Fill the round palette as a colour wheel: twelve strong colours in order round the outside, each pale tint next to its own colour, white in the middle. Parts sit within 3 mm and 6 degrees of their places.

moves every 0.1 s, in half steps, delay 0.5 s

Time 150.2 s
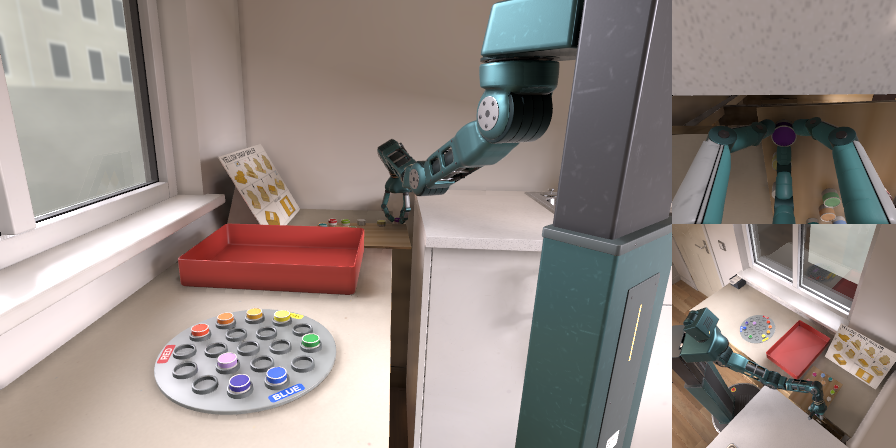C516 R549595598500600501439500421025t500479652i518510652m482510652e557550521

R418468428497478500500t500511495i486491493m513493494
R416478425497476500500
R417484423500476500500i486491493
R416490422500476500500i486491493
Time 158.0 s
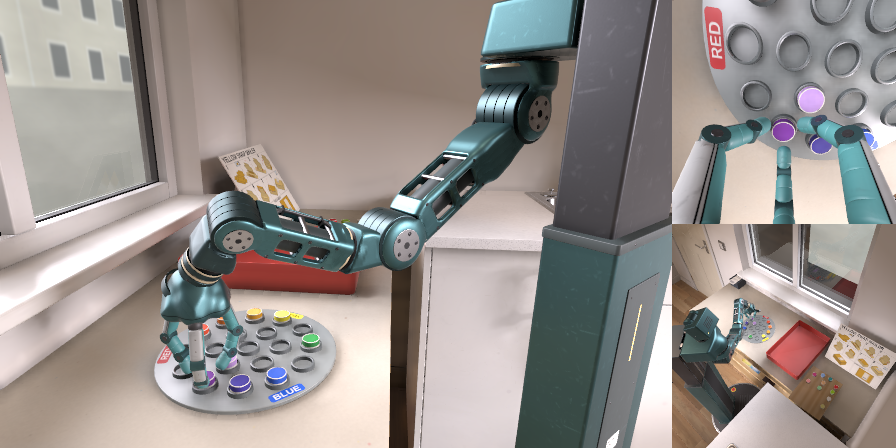C516 R446595387500600500595500469037t500473653i523514653m477513652e517555414

R510466612502520499500
R511474614502522499500
R513480613502524499500
R516486613500524500500
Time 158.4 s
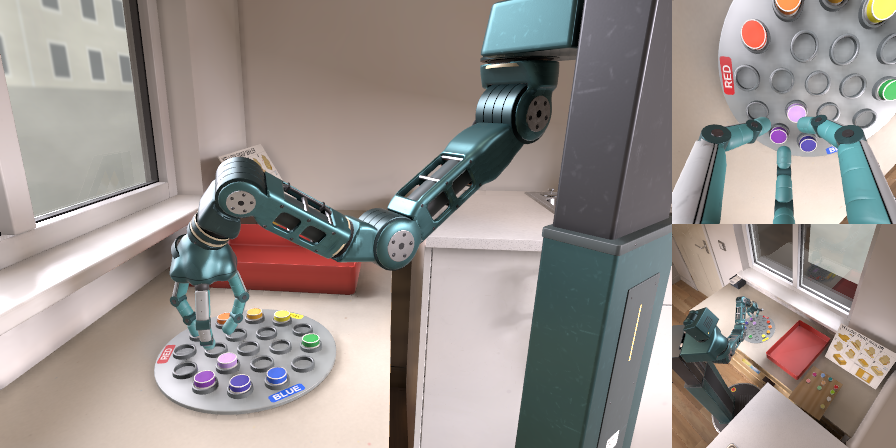C516 R447584400499600500592501461037t500473653i524514653m477513652e516557419

R516492613499524498500
R517498615500526497500
R517500615502526499500
R520500616502526499500
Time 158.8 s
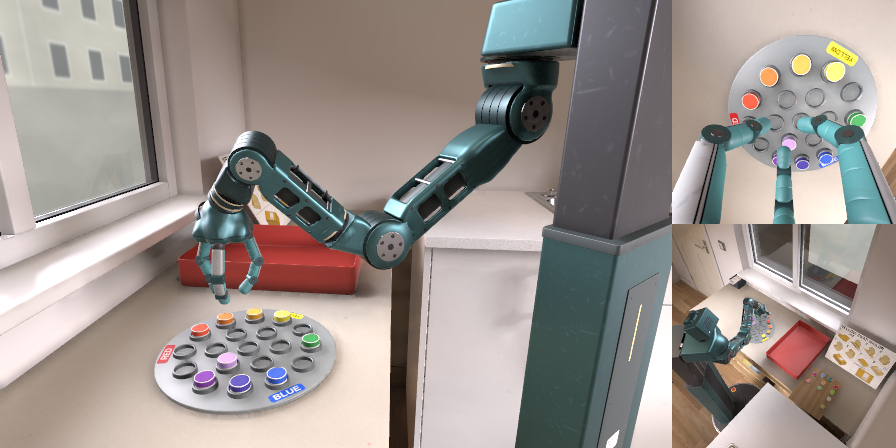C516 R450578423499600500585501447037t500473653i524514653m477513652e515561430

R521500614500528500500
R524498615500528500500
R526500614502528499500
R527500613502528499500
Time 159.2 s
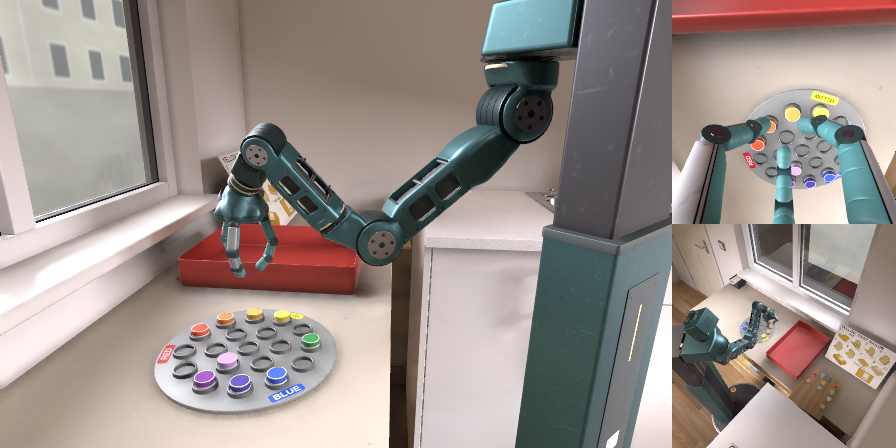C516 R453577447500600500574500433037t500473653i524514653m477513652e515564442

R529500611502528499500
R531500610500526500500
R533500611500526500500
R536500611503528500500
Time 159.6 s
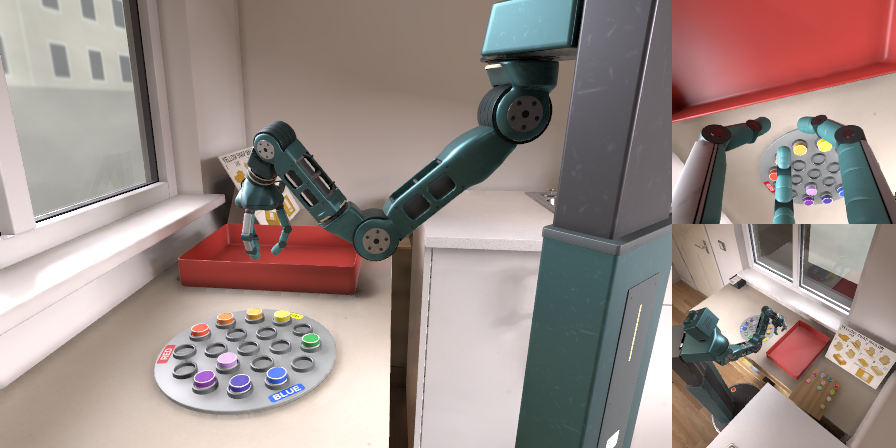C516 R458577470500600499559500419037t500473653i524514653m477513652e516565454

R536500611503528500500
R537500609500528500500
R539498609500526500500
R541498608502526499500
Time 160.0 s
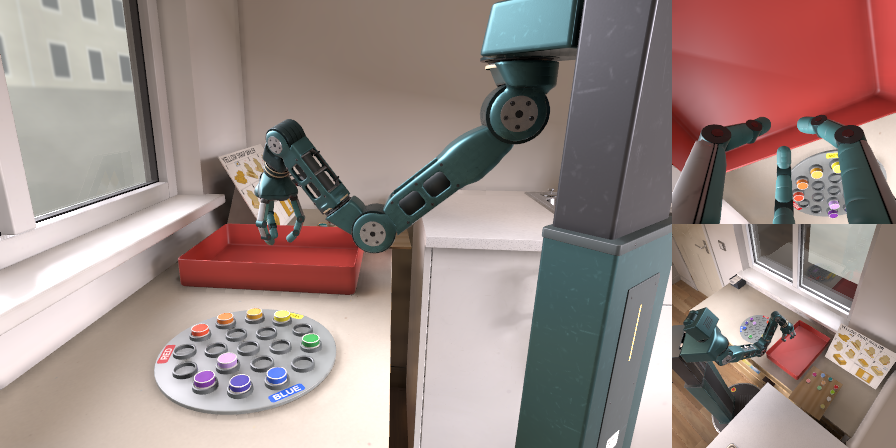C516 R464577493500600499543499410037t500473653i524514653m477513652e517565466

R544500608502526499500
R545500607500526500500
R545500607501524502500
R545500607503524500500
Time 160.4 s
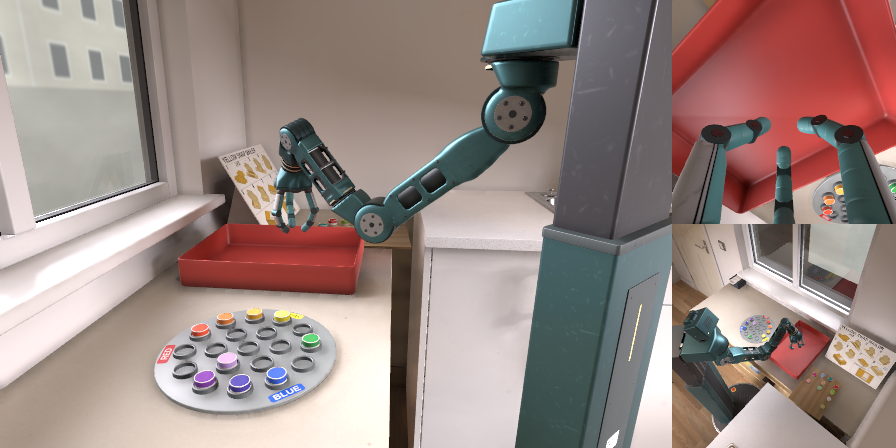C516 R471577516500600499524499403037t500473653i524514653m477513652e520564478

R546500604502524499500
R543514597500522500500
R537540584501518502500
R529562563503512500500
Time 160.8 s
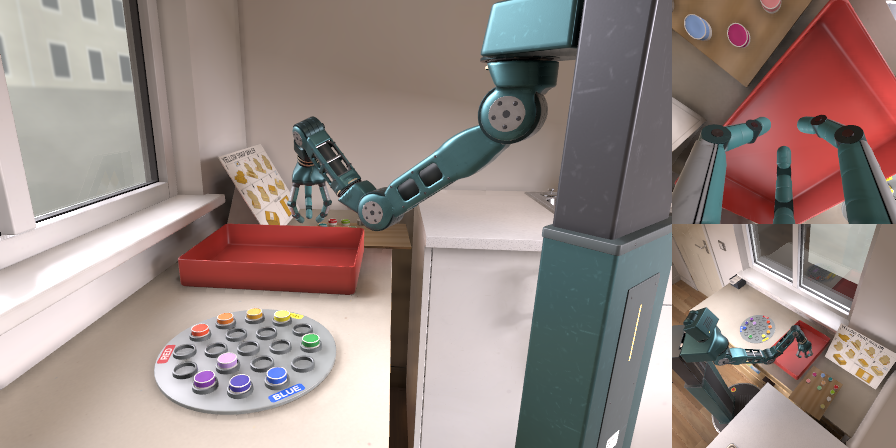C516 R480577538500600499506499400037t500473653i524514653m477513652e524560490

R518566536502508499500
R507558517
R502544506
R501528502501500502500
